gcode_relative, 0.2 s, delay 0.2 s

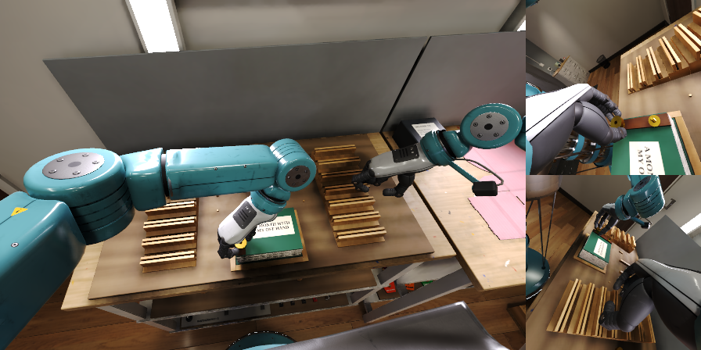R 369 -314 944, 0 0 -100, 41 91 0, 15, tips 17 26 106, 17 68 108, 6 44 75. L 341 -11 890, 0 0 -100, 44 -90 0, 21, tips 16 -29 124, 24 -64 125, 6 -66 126. Base. Head -12 52. Camera 132 -16 1383, 60 -13 -79, -20 -98 0

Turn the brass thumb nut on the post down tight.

T1 G91 G1 X0.0 Y0.0 Z0.0 A0.0 B0.0 C0.0 S15.7
T2 G91 G1 X-0.3 Y0.4 Z0.1 A0.0 B0.1 C23.0 S26.5
